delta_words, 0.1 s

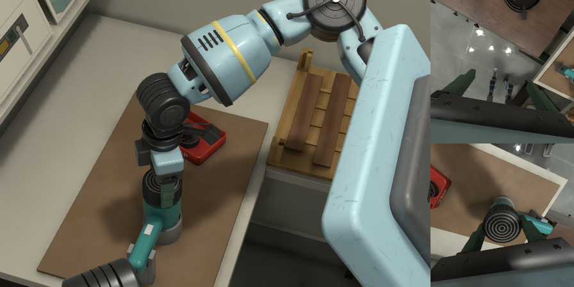R -32 1003 836, 0 100 0, 29 0 -96, 70. L -70 854 383, 0 100 0, 4 0 100, 110. Base. Camera 1151, 5 73 68, 100 -7 0

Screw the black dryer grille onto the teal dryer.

R away 1 tipnear 1 cw 27 close 14 L right 0 B500500500
